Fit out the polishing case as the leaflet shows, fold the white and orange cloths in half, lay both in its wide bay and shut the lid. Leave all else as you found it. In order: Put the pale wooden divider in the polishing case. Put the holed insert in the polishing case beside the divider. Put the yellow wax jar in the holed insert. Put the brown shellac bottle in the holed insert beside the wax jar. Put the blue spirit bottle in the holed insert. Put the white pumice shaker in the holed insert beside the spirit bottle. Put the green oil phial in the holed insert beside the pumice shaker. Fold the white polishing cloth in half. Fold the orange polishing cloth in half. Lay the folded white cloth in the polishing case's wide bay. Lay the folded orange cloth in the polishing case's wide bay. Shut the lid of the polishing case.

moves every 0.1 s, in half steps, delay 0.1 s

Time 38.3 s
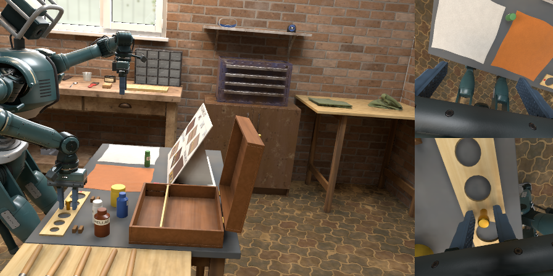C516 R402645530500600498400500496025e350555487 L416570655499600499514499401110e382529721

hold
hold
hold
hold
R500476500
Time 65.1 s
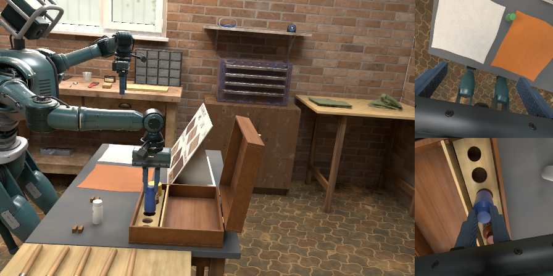C516 R468619520500600500400500496021e393563509 L416570655499600499514499401110e382529721

R497508501
R499510502498500499500
R500512500
R500512500
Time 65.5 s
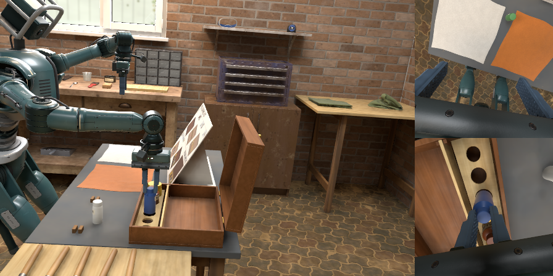C516 R467621520500600499400500496021e393564508 L416570655499600499514499401110e382529721

R500510500
R499510502
R500510500
R500510500
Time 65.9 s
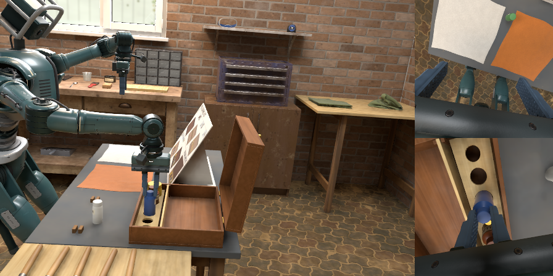C516 R467624520500600499400500496021e393565508 L416570655499600499514499401110e382529721

R500510500
R500512500
R500512500
R500510500
